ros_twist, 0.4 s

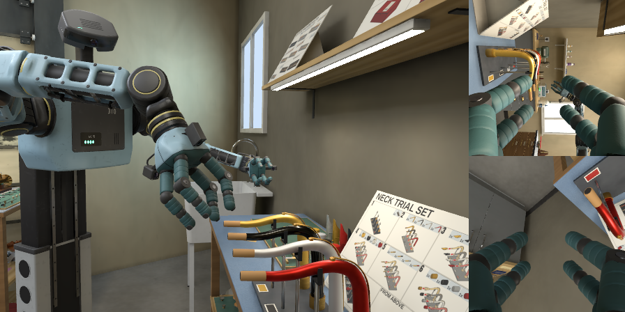R 698 -315 308, 57 -9 -82, 15 99 0, 38, tips 19 -27 131, 19 27 131, -19 27 131, -19 -27 131. L 471 435 275, 67 -74 -3, 1 -3 100, 30, tips 19 23 131, 19 -23 131, -19 -23 131, -19 23 131. Base. Camera 973 -755 427, -47 88 -7, 88 47 1

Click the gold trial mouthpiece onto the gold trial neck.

right_twist: {linear: {x: -0.001, y: 0.001, z: 0.001}, angular: {x: 0.00, y: 0.00, z: 0.00}}
right_gripper: {position: 0.038}
right_thumb: {thumb_x: 0.000, thumb_y: 0.000, thumb_z: 0.000}
right_index: {index_x: 0.000, index_y: 0.000, index_z: 0.000}
right_middle: {middle_x: 0.000, middle_y: 0.000, middle_z: 0.000}
right_ring: {ring_x: 0.000, ring_y: 0.000, ring_z: 0.000}
left_twist: {linear: {x: -0.001, y: 0.001, z: 0.000}, angular: {x: 0.00, y: 0.00, z: 0.00}}
left_gripper: {position: 0.030}
left_thumb: {thumb_x: 0.000, thumb_y: 0.000, thumb_z: 0.000}
left_index: {index_x: 0.000, index_y: 0.000, index_z: 0.000}
left_middle: {middle_x: 0.000, middle_y: 0.000, middle_z: 0.000}
left_ring: {ring_x: 0.000, ring_y: 0.000, ring_z: 0.000}
cmd_vel: {linear: {x: 0.038, y: 0.204}, angular: {z: 0.538}}
